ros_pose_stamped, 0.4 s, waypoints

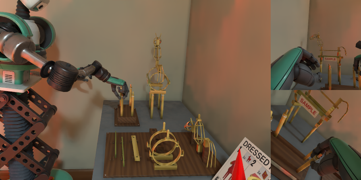R 523 31 145, 24 3 -97, 96 13 24, 6, tips 15 36 124, 24 57 125, 6 56 125, -10 42 58, -21 39 53. L 314 271 196, 79 -50 -35, -57 -38 -73, 13, tips 15 -33 124, 21 -61 125, 4 -61 125, -12 -62 122, -28 -63 109. Base. Camera 479 -1209 524, 9 96 -26, 100 -9 4
right_pose: {position: {x: 0.5231, y: 0.0312, z: 0.1454}, orientation: {x: 0.652, y: 0.749, z: 0.088, w: 0.081}}
right_gripper: {position: 0.0056}
right_thumb: {thumb_x: 0.0151, thumb_y: 0.0360, thumb_z: 0.1235}
right_index: {index_x: 0.0242, index_y: 0.0572, index_z: 0.1251}
right_middle: {middle_x: 0.0058, middle_y: 0.0560, middle_z: 0.1247}
right_ring: {ring_x: -0.0101, ring_y: 0.0416, ring_z: 0.0583}
right_little: {little_x: -0.0209, little_y: 0.0393, little_z: 0.0534}
left_pose: {position: {x: 0.3137, y: 0.2711, z: 0.1958}, orientation: {x: -0.612, y: 0.549, z: -0.561, w: 0.094}}
left_gripper: {position: 0.0133}
left_thumb: {thumb_x: 0.0153, thumb_y: -0.0328, thumb_z: 0.1242}
left_index: {index_x: 0.0209, index_y: -0.0610, index_z: 0.1254}
left_middle: {middle_x: 0.0041, middle_y: -0.0611, middle_z: 0.1251}
left_ring: {ring_x: -0.0125, ring_y: -0.0616, ring_z: 0.1218}
left_little: {little_x: -0.0277, little_y: -0.0634, little_z: 0.1093}
base: {forward: 0.0000, left: 0.0000, turn_left: 0.000}

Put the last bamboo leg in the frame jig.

right_pose: {position: {x: 0.5229, y: 0.0313, z: 0.1511}, orientation: {x: 0.652, y: 0.749, z: 0.088, w: 0.081}}
right_gripper: {position: 0.0104}
right_thumb: {thumb_x: 0.0150, thumb_y: 0.0332, thumb_z: 0.1238}
right_index: {index_x: 0.0243, index_y: 0.0603, index_z: 0.1253}
right_middle: {middle_x: 0.0059, middle_y: 0.0589, middle_z: 0.1248}
right_ring: {ring_x: -0.0103, ring_y: 0.0418, ring_z: 0.0579}
right_little: {little_x: -0.0209, little_y: 0.0397, little_z: 0.0539}
left_pose: {position: {x: 0.3137, y: 0.2713, z: 0.1959}, orientation: {x: -0.612, y: 0.549, z: -0.561, w: 0.094}}
left_gripper: {position: 0.0134}
left_thumb: {thumb_x: 0.0154, thumb_y: -0.0325, thumb_z: 0.1243}
left_middle: {middle_x: 0.0041, middle_y: -0.0609, middle_z: 0.1244}
left_ring: {ring_x: -0.0125, ring_y: -0.0609, ring_z: 0.1218}
